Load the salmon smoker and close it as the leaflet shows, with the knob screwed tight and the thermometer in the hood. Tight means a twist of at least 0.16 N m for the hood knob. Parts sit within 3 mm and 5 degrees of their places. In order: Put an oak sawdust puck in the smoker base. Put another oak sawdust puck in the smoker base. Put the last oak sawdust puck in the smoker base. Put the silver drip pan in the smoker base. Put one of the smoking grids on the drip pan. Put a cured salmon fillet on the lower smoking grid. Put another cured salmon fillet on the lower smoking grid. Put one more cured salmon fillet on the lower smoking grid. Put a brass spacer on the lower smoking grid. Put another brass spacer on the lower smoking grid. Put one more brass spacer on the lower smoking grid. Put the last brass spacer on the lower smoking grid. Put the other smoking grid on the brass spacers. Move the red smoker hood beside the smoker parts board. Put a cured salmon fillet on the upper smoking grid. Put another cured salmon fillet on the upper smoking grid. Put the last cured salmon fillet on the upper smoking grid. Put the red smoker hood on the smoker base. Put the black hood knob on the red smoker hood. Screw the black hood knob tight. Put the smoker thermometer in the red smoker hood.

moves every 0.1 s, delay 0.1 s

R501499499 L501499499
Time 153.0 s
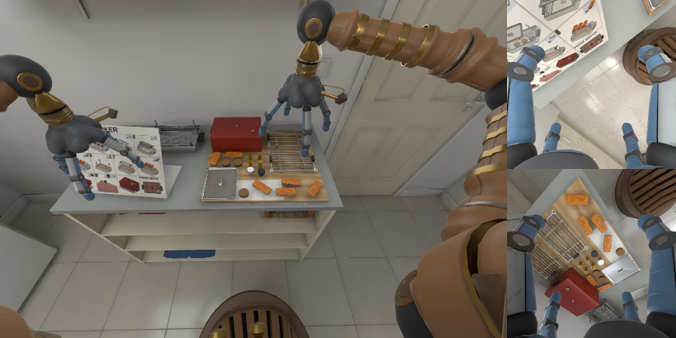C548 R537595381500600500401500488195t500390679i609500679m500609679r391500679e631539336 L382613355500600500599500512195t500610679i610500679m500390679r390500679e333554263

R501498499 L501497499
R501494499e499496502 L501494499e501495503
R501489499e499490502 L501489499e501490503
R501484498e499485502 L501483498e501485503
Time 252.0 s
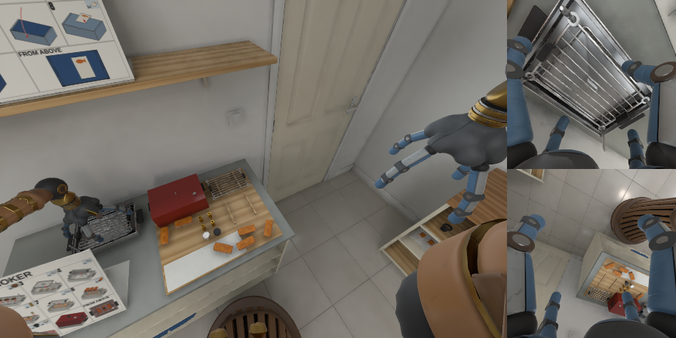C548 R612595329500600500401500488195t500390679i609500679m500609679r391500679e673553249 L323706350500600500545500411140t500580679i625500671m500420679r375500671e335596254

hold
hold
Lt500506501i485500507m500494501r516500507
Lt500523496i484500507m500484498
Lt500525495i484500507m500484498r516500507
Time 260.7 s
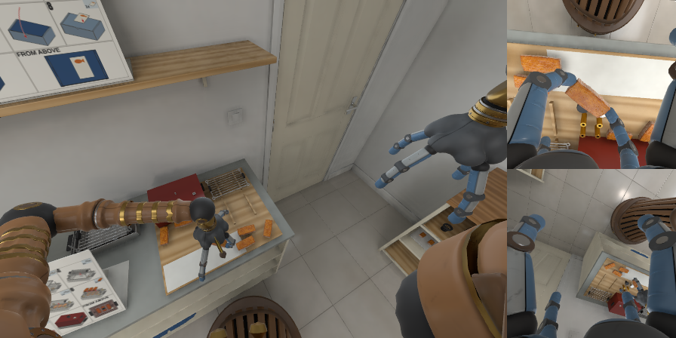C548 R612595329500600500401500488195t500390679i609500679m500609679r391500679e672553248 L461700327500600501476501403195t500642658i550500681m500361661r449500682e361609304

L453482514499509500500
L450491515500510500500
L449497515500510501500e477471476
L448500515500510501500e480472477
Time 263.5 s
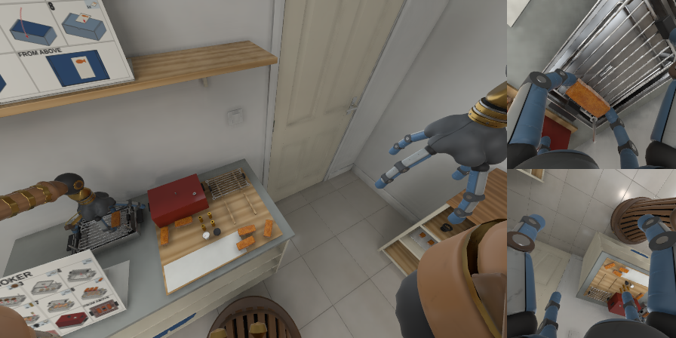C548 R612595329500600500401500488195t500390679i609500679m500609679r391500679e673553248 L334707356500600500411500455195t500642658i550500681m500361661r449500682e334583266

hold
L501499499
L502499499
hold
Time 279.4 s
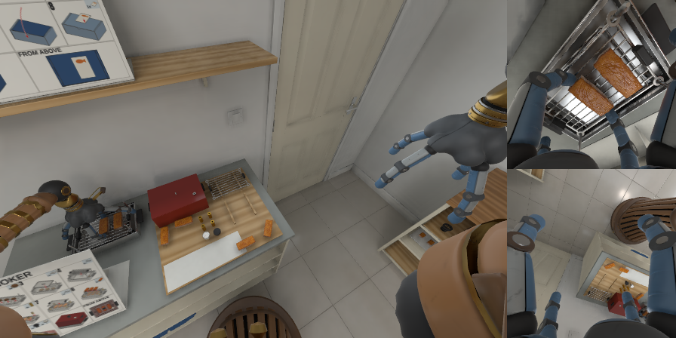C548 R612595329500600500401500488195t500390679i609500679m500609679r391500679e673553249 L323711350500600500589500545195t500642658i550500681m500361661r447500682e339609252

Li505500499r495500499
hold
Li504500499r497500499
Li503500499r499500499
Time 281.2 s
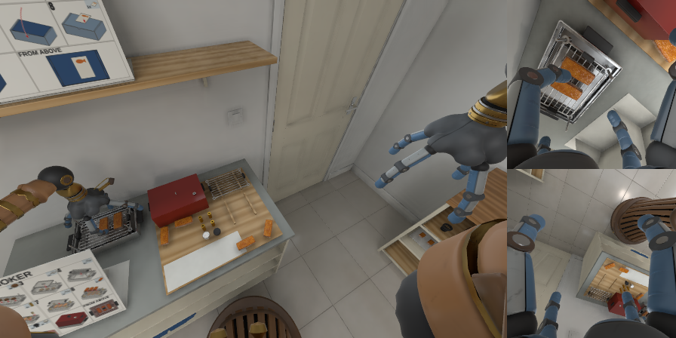C548 R612595329500600500401500488195t500390679i609500679m500609679r391500679e673553249 L348689348499600500597501524195t500642658i560500679m500361661r441500679e334599246

L555504494500514499500e502504508
L554504494500514499500e503506511
L554504494500515499500e503506514
L554504494500515499500e504506517
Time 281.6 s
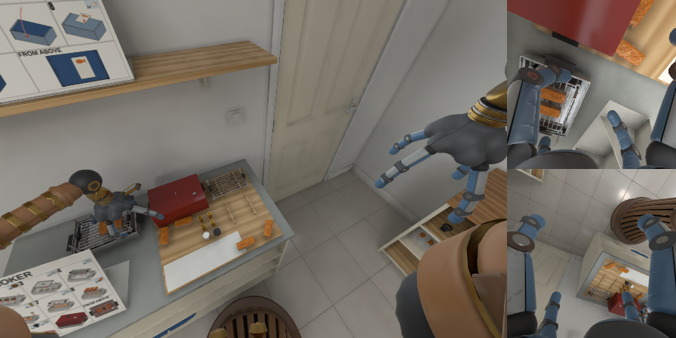C548 R612595329500600500401500488195t500390679i609500679m500609679r391500679e673553249 L373691345499600500600501501195t500642658i560500679m500361661r441500679e335600250

L554504494499514499500e505507520
L554504494499514499500e506508523
L554504494500514499500e507508524
L554503493500514500500e509508528
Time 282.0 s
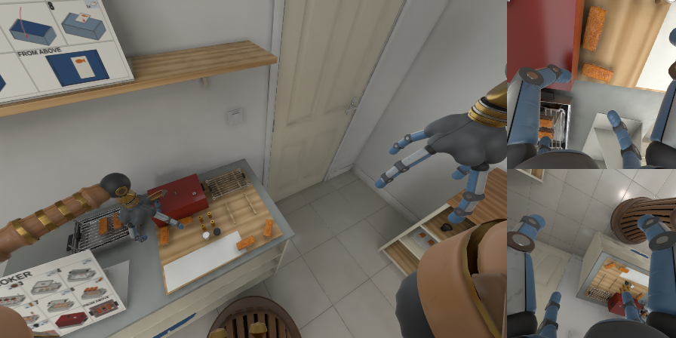C548 R612595329500600500401500488195t500390679i609500679m500609679r391500679e672553249 L394693343499600500598501482195t500642658i560500679m500361661r441500679e337602257

L554504493500514500500e511510530
L554504494500514499500e513511532
L554504494500514499500e515510534
L553504494500514499500e518510536
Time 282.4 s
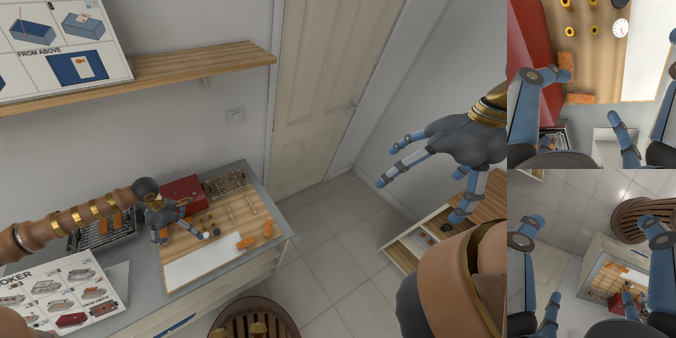C548 R612595329500600500401500488195t500390679i609500679m500609679r391500679e672553249 L418695341499600500592501461195t500642658i560500679m500361661r441500679e341607270

L553504494500514499500e520511537
L553504493500514499500e524512538
L553504493500514500500e527512539
L553504494500514500500e530512539
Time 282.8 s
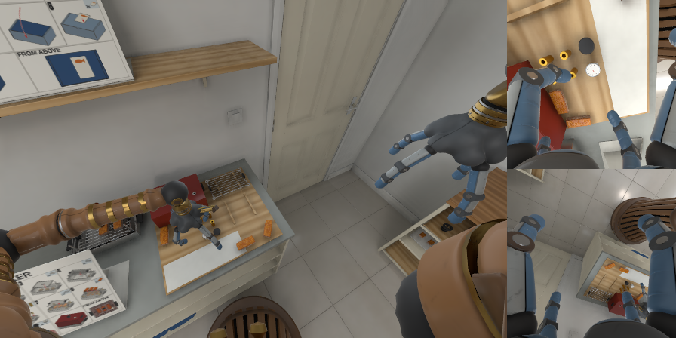C548 R612595329500600500401500488195t500390679i609500679m500609679r391500679e672553248 L442697338499600500581500442195t500642658i560500679m500361661r441500679e350611286

L553504493500514499500e533512538
L553503494500514499500e535511537
L553504494500514499500e539511537
L553504494500514499500e541510535
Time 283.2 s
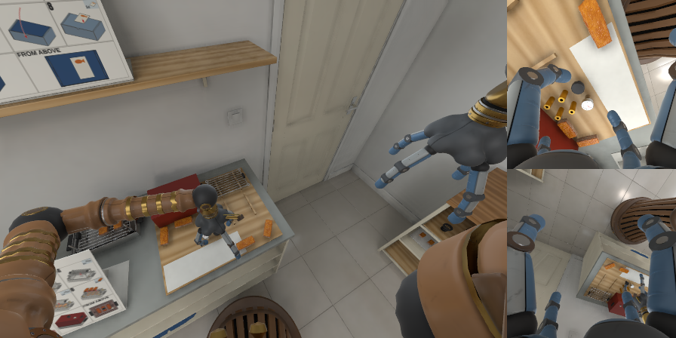C548 R612595329500600500401500488195t500390679i609500679m500609679r391500679e672553248 L469699336499600500564500424195t500642658i560500679m500361661r441500679e370617308

L552504493501514499500e543509532
L549508493501513499500e543509527
L543513494500512499500e540510521
L527518496500507499500e526510510
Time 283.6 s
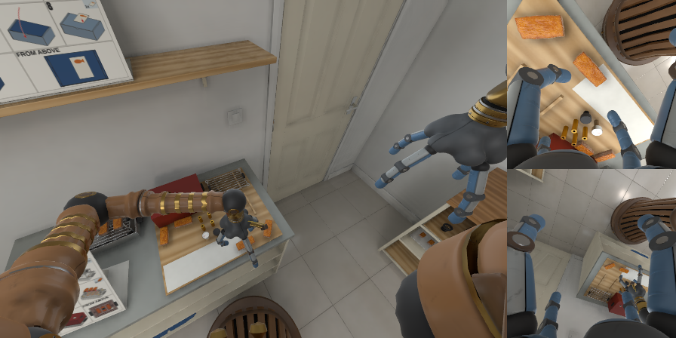C548 R612595329500600500401500488195t500390679i609500679m500609679r391500679e672553248 L489702333499600500550500413195t500642658i560500679m500361661r441500679e384621319

L510519498501503499500
L501511499
L499503498
hold
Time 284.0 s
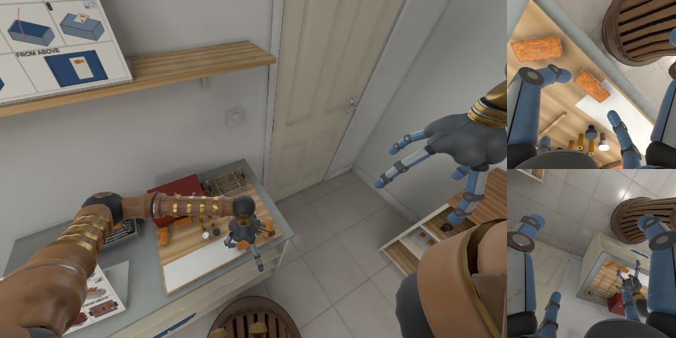C548 R611595329500600500401500488195t500390679i609500679m500609679r391500679e672553248 L494709333500600500545500411195t500642658i560500679m500361661r441500679e392624321

hold
L498507499500499500500
L497515499
L497519499500499500500
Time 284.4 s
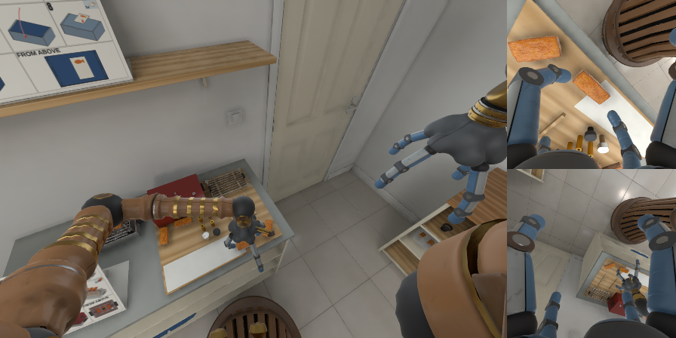C548 R612595329500600500401500488195t500390679i609500679m500609679r391500679e672553248 L494711333500600500546500411195t500642658i560500679m500361661r441500679e391625320

L497520499e502506497
L498516498
L499511499
L500505499
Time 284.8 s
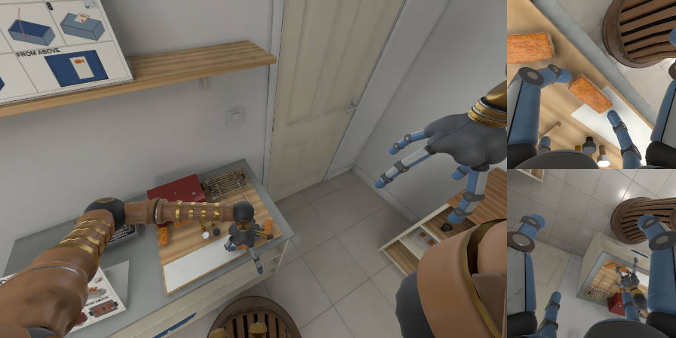C548 R612595329500600500401500488195t500390679i609500679m500609679r391500679e672553248 L493719333500600500546500411195t500642658i560500679m500361661r441500679e392628319

hold
hold
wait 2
L498500499
L498499499
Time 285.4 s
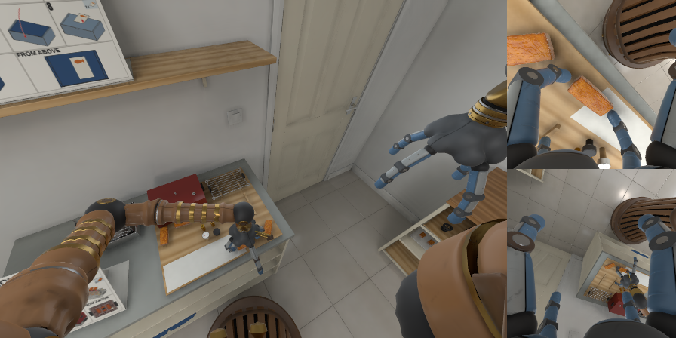C548 R612595329500600500401500488195t500390679i609500679m500609679r391500679e672553248 L493720333500600500546500411195t500642658i560500679m500361661r441500679e392629318

hold
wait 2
Li496500501r504500501
hold
hold
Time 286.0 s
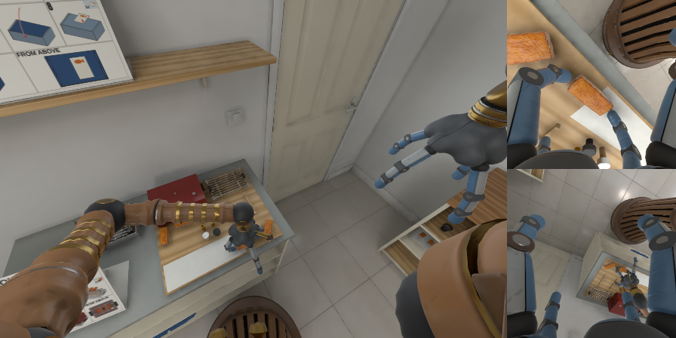C548 R612595329500600500401500488195t500390679i609500679m500609679r391500679e672553248 L493720333500600500546500411195t500642658i559500679m500361661r441500680e392628318

Li496500501r504500501
Li496500501r505500501
Li495500500r505500500
Li494500500r506500500
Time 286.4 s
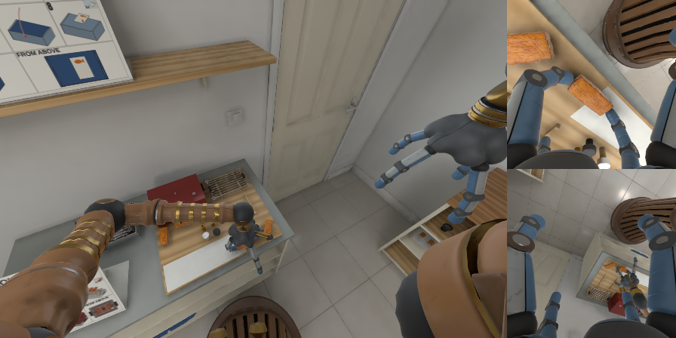C548 R612595329500600500401500488195t500390679i609500679m500609679r391500679e672553248 L493720333500600500546500411195t500642658i555500681m500361661r446500681e392628318

Li494501500r506500499
Lr506501499
Lr506501499
hold
Lr506500499
L499498499
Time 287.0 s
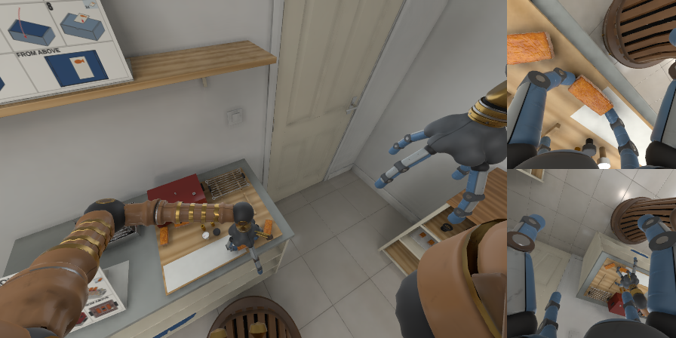C548 R612595329500600500401500488195t500390679i609500679m500609679r391500679e672553248 L493720333500600500546500411195t500642658i552500681m500361661r450500681e392628318

L499488499i495500499
L498477500
L494473507500498500500e493487505
L486474513500495500500e488485503
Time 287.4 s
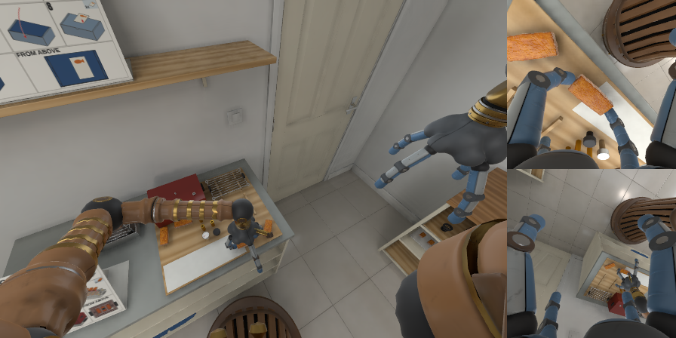C548 R612595329500600500401500488195t500390679i609500679m500609679r391500679e672553248 L492712334500600500548500412195t500642658i552500682m500361661r450500681e390625319

L469481511500491500500e474488491
L454488506500489500500e462491479
L447491503500488500500e458491473
L447492502499487500500e460490471
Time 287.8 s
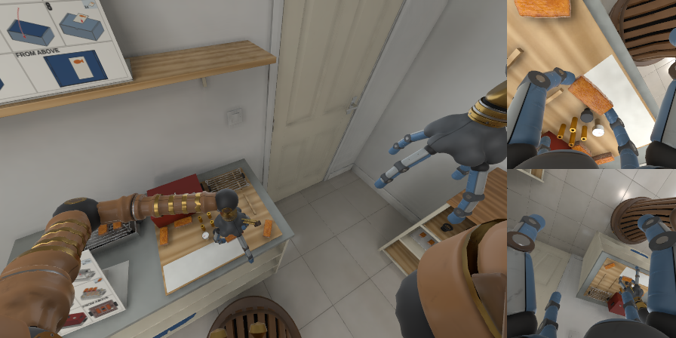C548 R611595329500600500401500488195t500390679i609500679m500609679r391500679e672553248 L477706338500600501559500419195t500642658i552500682m500361661r450500681e379621314

L448492502499487500500e463489469
L448491502500488501500e465488468
L448491501500488501500e467488467
L448491501500487500500e469487466
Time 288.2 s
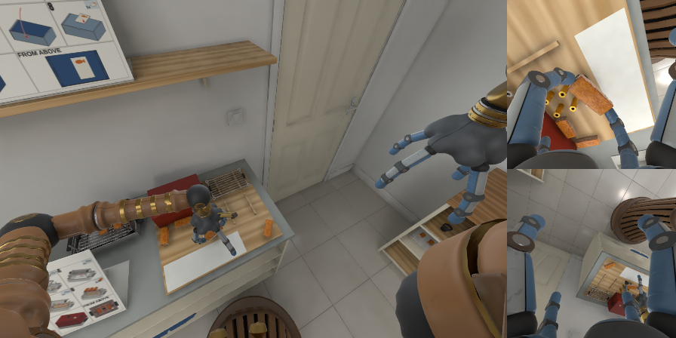C548 R612595329500600500401500488195t500390679i609500679m500609679r391500679e672553248 L454702339500600500573500432195t500642658i552500682m500361661r450500681e362617299

L447492501500487500500e471486465
L447492500500488501500e475487465
L448491500500488501500e478487465
L448491501500487500500e480486466
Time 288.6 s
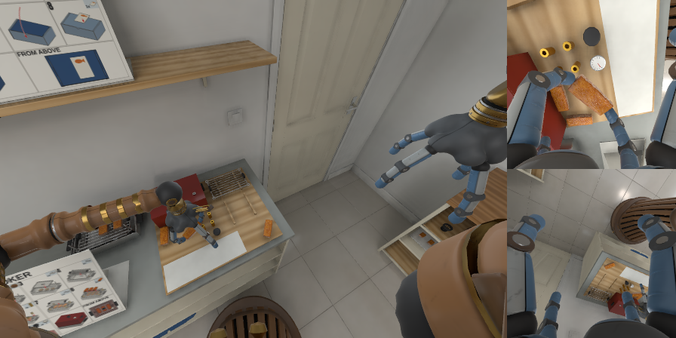C548 R612595329500600500401500488195t500390679i609500679m500609679r391500679e672553248 L431698340500600500585500448195t500642658i552500682m500361661r450500681e348611283

L447491501500487500500e483487467
L447492501499488501500e485488469
L447492500499488501500e487488470
L448491500500487501500e488488470
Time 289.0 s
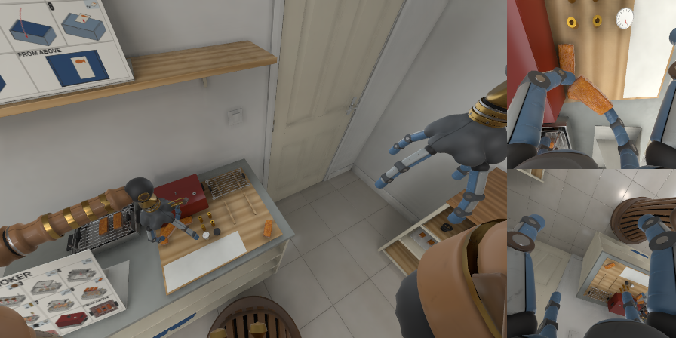C548 R612595329500600500401500488195t500390679i609500679m500609679r391500679e672553248 L408695341500600500594500466195t500642658i552500682m500361661r450500681e340605267

L448491500500487501500e490489472
L448492500500488500500e493491475
L448492501500488500500e494491477
L448491501500488501500e495491481
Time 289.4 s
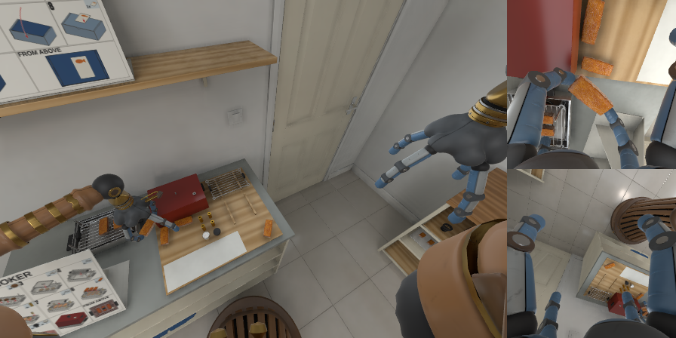C548 R612595329500600500401500488195t500390679i609500679m500609679r391500679e672553249 L385691342501600500599499485195t500642658i552500682m500361661r450500681e335600253

L448491501500487501500e495490483
L448491500500487501500e496491484
L448491500501488501500e497491487
L448491500501488501500e498493490
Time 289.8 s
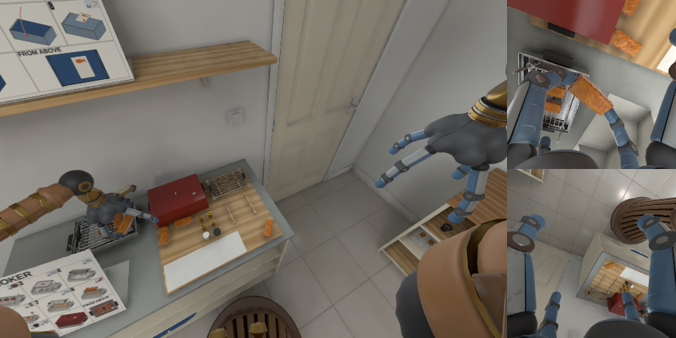C548 R612595329500600500401500488195t500390679i609500679m500609679r391500679e673553249 L361687342500600500600500504195t500642658i552500682m500361661r450500681e333596245

L449491500500487501500e498494493
L448491500500487501500e498493496
L449491500500488500500e499495498
L449492500500488501500e499495501
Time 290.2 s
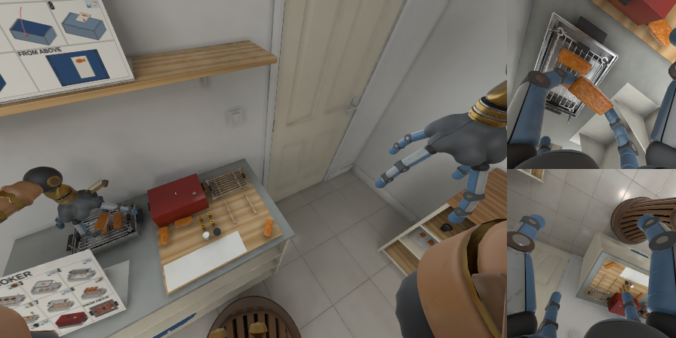C548 R612595329500600500401500488195t500390679i609500679m500609679r391500679e673553249 L338684343500600500597500524195t500642658i552500682m500361661r450500681e333593241

L449494500500488501500e499496504
L450499501501488501500e500499507
L460516500501490501500e502508510
L471533499500493501500e505517512
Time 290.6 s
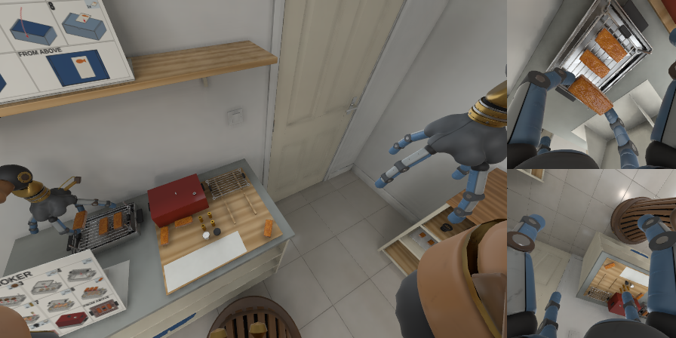C548 R612595329500600500401500488195t500390679i609500679m500609679r391500679e673553249 L314685343501600500590499543195t500642658i552500682m500361661r450500681e333593243

L485544499e507523511
L496545500501499502500e507523509
L502537500
L503524499
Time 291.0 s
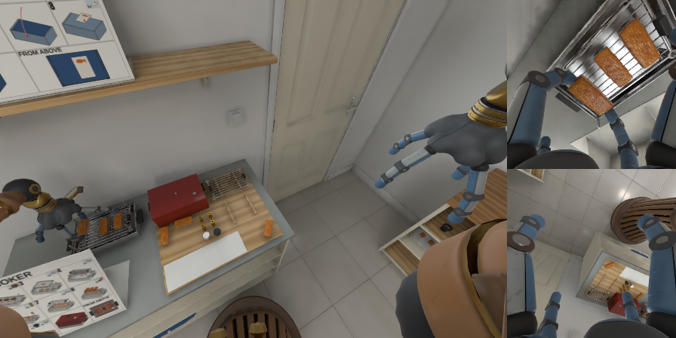C548 R612595329500600500401500488195t500390679i609500679m500609679r391500679e673553248 L309702343501600500589499546195t500642658i552500682m500361661r450500681e335600247

L502511498
L502503499
hold
hold
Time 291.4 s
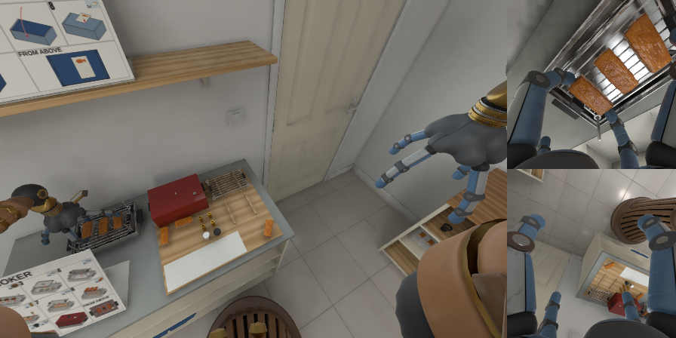C548 R612595329500600500401500488195t500390679i609500679m500609679r391500679e673553249 L310707343500600500589500546195t500642658i552500682m500361661r450500681e337605247

hold
hold
L502499499
hold
hold
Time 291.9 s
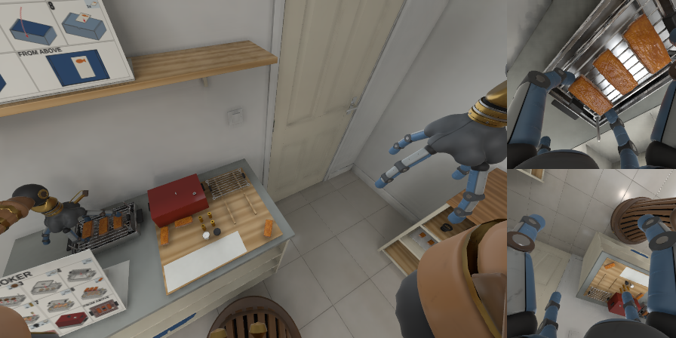C548 R612595329500600500401500488195t500390679i609500679m500609679r391500679e673553249 L310707343500600500589500546195t500642658i552500682m500361661r450500681e337605247

L501498499
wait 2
L500503498
L500507498500499500500
L501508498
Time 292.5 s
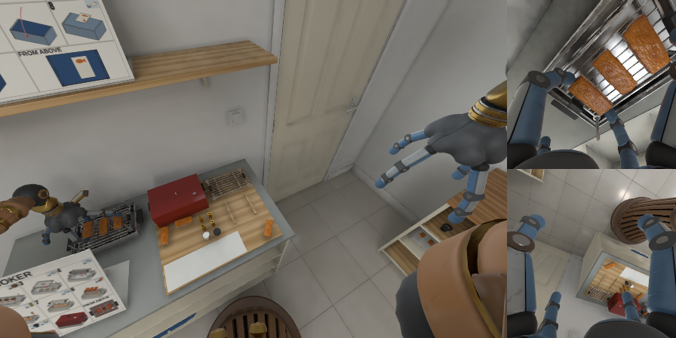C548 R612595329500600500401500488195t500390679i609500679m500609679r391500679e673553249 L310708343500600500589500546195t500642658i552500682m500361661r450500681e337605247

L501505499
L501502499
hold
hold
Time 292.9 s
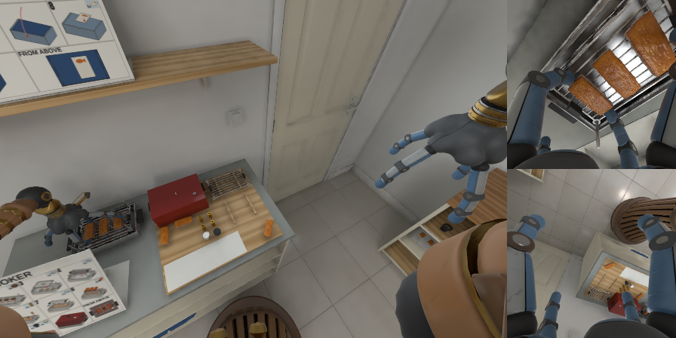C548 R612595329500600500401500488195t500390679i609500679m500609679r391500679e673553249 L310710343500600500588500547195t500642658i552500682m500361661r450500681e337607248

Li506500500r494500500
hold
Li506500500
Li505500499r495500499
hold
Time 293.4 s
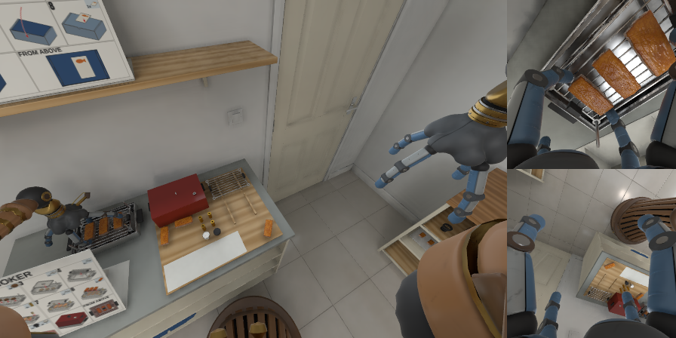C548 R612595329500600500401500488195t500390679i609500679m500609679r391500679e673553249 L310710343500600500588500547195t500642658i557500682m500361661r445500681e337607247

Lr496500499
Li501500499r498500499
Li500500499
Li500500499r499500499
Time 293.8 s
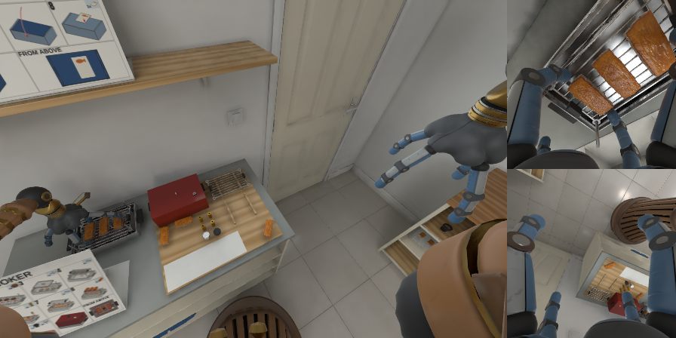C548 R612595329500600500401500488195t500390679i609500679m500609679r391500679e673553249 L310710343500600500588500547195t500642658i560500680m500361661r441500679e337607247

Li500500499
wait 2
L501489499
L501480499e495488500
L500484499
